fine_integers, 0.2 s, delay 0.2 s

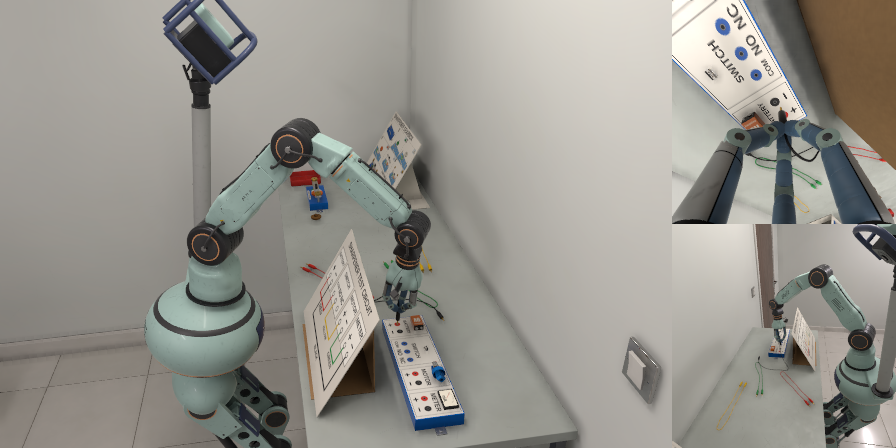R 442 -178 112, -9 15 -98, -50 85 17, 0, tips 0 -7 146, 7 4 147, -7 4 147. Base. Camera 150 -1453 1054, 9 88 -47, 99 -13 -4
44165,-17807,11191,8100,-29711,-2564,0,0,-701,14622,744,400,14672,-726,434,14702,0,0,0

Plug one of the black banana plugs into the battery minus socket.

44513,-18454,10417,8098,-29711,-2563,13,0,155,14163,-498,-280,13926,517,-276,13952,-6,-11,1
